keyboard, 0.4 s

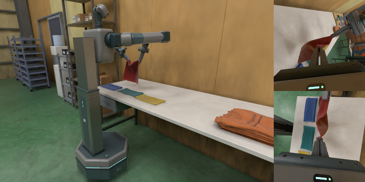R 32 227 1866, -32 94 8, 70 17 69, 3. L -101 225 2003, 57 57 -60, 19 -79 -58, 7. Base. Camera 1356, 0 30 96, 100 1 0

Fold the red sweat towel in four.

R> x3 L> a5 w6
